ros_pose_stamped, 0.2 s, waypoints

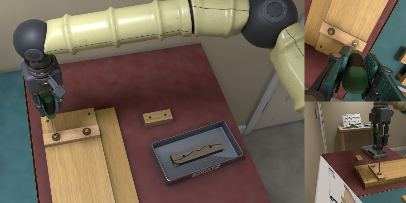R 847 94 229, 1 0 -100, 27 96 0, 28. Base. Camera 274 316 1099, 39 -41 -82, -64 -77 8
pose: {position: {x: 0.8466, y: 0.0939, z: 0.2290}, orientation: {x: 0.134, y: 0.991, z: 0.002, w: 0.003}}
gripper: {position: 0.0285}
base: {forward: 0.0000, left: 0.0000, turn_left: 0.000}

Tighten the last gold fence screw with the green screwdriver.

pose: {position: {x: 0.8457, y: 0.0937, z: 0.2230}, orientation: {x: 0.274, y: 0.962, z: 0.002, w: 0.004}}
gripper: {position: 0.0179}
